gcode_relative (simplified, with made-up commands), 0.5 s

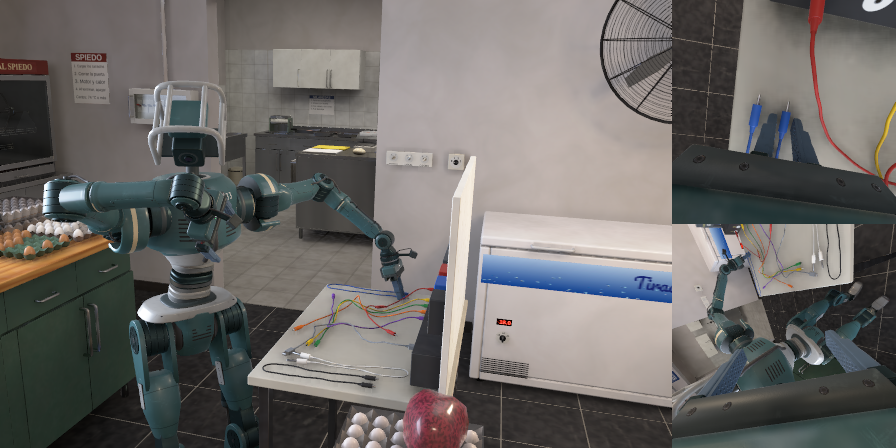R 418 -114 412, -48 61 -62, 35 -52 -78, 110. L 204 707 15, 28 17 -95, 52 -85 0, 21. Base. Camera 1606 -738 771, -75 61 -24, 63 78 2

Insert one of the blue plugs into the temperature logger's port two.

T2 G91 G1 X0.0 Y0.0 Z0.0 A0.0 B0.0 C0.0 S0.0
